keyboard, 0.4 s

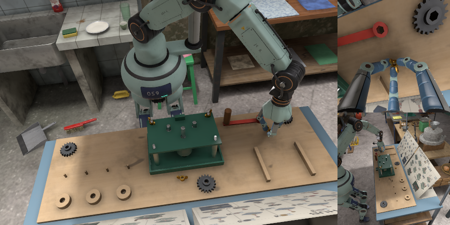R 315 745 570, 0 100 0, 77 0 -64, 13, tips 0 -14 147, 14 8 147, -12 7 146. Base. Camera 795, -6 74 67, 100 8 0

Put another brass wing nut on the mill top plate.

> a75 r50 s31 e1 x12
